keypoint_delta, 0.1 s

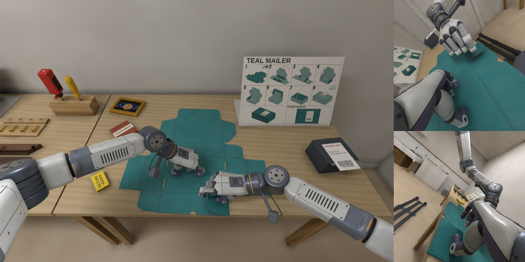R 39 622 262, -55 83 1, -83 -55 2, 26, tips 16 18 107, 17 74 108, 6 44 74, -9 40 66, -21 39 60. L -32 646 361, 0 100 1, -100 0 2, 34, tips 14 -12 113, 16 -78 114, 6 -43 73, -10 -41 65, -21 -40 58. Base. Head 0 48. Camera 652, 0 74 67, 100 0 0

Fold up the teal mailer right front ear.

R509450504524507498527521498t502501499i500501500m499500500r500500500l500500500 L498511500496500498505500498t501502502i499494502m500500499r500500500l500500500 B500500500
